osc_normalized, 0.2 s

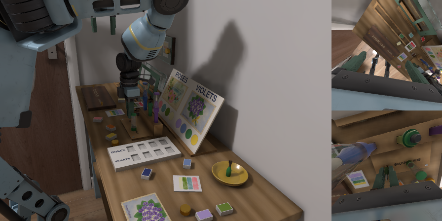R 351 -274 43, 0 0 -100, -53 -85 0, 13. L 499 14 321, 0 0 -100, 0 -100 0, 110. Base. Camera -281 -859 443, 76 50 -41, 57 -82 4

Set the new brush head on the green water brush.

[-0.001, -0.002, 0.235, 0.001, 0.000, 0.027, 1.00, 0.000, 0.000, 0.000, 0.000, 0.000, 0.000, -1.00, 0.000, 0.000, 0.000]
